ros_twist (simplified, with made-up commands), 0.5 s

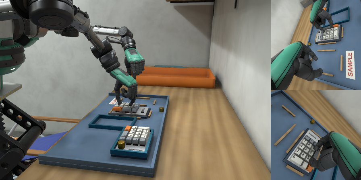R 497 31 63, -12 2 -99, 98 -18 -12, 15, tips 15 25 124, 15 68 125, 7 43 74, -10 40 66, -21 40 59. L 529 216 115, 1 0 -100, -34 94 0, 15, tips 15 -26 125, 15 -68 125, 7 -44 74, -10 -40 66, -22 -39 60. Base. Camera 498 -825 347, 4 96 -27, 100 -5 -1

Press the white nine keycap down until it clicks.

right_twist: {linear: {x: 0.000, y: 0.000, z: -0.030}, angular: {x: 0.00, y: 0.00, z: 0.00}}
right_gripper: {position: 0.015}
right_thumb: {thumb_x: 0.000, thumb_y: 0.000, thumb_z: 0.000}
right_index: {index_x: 0.000, index_y: 0.000, index_z: 0.000}
right_middle: {middle_x: 0.000, middle_y: 0.000, middle_z: 0.000}
right_ring: {ring_x: 0.000, ring_y: 0.000, ring_z: 0.000}
right_little: {little_x: 0.000, little_y: 0.000, little_z: 0.000}
left_twist: {linear: {x: 0.000, y: 0.000, z: 0.000}, angular: {x: 0.00, y: 0.00, z: 0.00}}
left_gripper: {position: 0.015}
left_thumb: {thumb_x: 0.000, thumb_y: 0.000, thumb_z: 0.000}
left_index: {index_x: 0.000, index_y: 0.000, index_z: 0.000}
left_middle: {middle_x: 0.000, middle_y: 0.000, middle_z: 0.000}
left_ring: {ring_x: 0.000, ring_y: 0.000, ring_z: 0.000}
left_little: {little_x: 0.000, little_y: 0.000, little_z: 0.000}
cmd_vel: {linear: {x: 0.000, y: 0.000}, angular: {z: 0.000}}
